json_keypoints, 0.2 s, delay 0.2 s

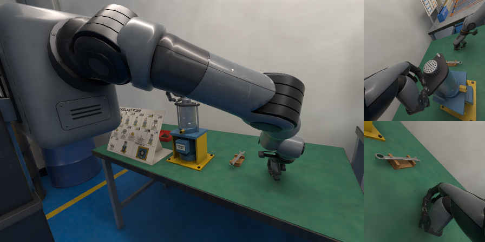R 627 -387 -1, 0 0 -100, 93 38 0, 1, tips 17 33 107, 25 57 108, 6 45 64, -14 42 56. L 573 74 315, 1 0 -100, -79 62 0, 0, tips 17 -34 107, 25 -57 109, 6 -44 65, -13 -41 58. Base. Camera -94 -499 456, 74 61 -27, 62 -78 -8
{"right": {"points": [627.0, -387.6, 118.5, 617.2, -391.4, -1.5, 636.8, -383.4, -1.5], "thumb": [17.0, 33.0, 106.8], "index": [24.8, 56.7, 108.4], "middle": [5.6, 44.6, 63.8], "ring": [-13.5, 42.2, 56.3]}, "left": {"points": [571.6, 73.5, 435.0, 564.9, 80.2, 315.0, 580.6, 67.8, 315.1], "thumb": [16.9, -34.0, 107.2], "index": [24.9, -57.1, 109.0], "middle": [5.6, -43.6, 64.9], "ring": [-13.4, -41.2, 57.6]}, "base": [0.0, 0.0, 0.000]}

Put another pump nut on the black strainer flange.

{"right": {"points": [627.3, -388.1, 116.8, 617.8, -391.8, -3.1, 636.4, -384.1, -3.2], "thumb": [18.3, 39.6, 104.4], "index": [23.9, 50.1, 104.9], "middle": [5.6, 44.6, 63.7], "ring": [-13.4, 42.2, 56.2]}, "left": {"points": [573.1, 73.0, 433.9, 567.3, 80.7, 313.9, 581.0, 65.2, 314.0], "thumb": [17.0, -32.9, 107.2], "index": [24.8, -58.0, 109.0], "middle": [5.6, -43.8, 65.5], "ring": [-13.3, -41.3, 57.5]}}
